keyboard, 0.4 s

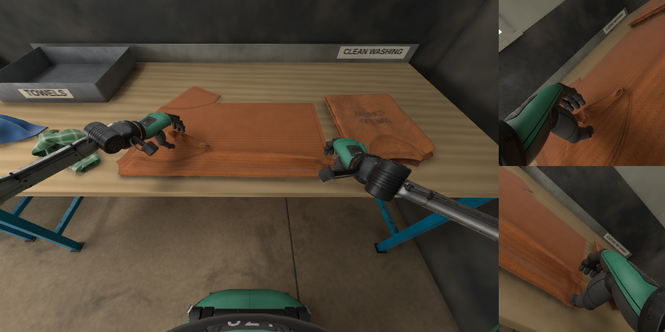R 241 447 364, 1 94 34, 0 -34 94, 51, tips 15 12 125, 21 78 125, 4 77 125, -13 78 121, -28 79 109. L -242 445 467, 17 92 35, -39 38 -84, 46, tips 15 -16 125, 21 -77 125, 4 -77 125, -13 -78 121, -28 -80 109. Base. Head 0 45. Camera 486, 0 79 61, 100 0 0

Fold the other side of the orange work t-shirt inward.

R> w12 x4 thumb 1 3 0 L> d6 f1 w14
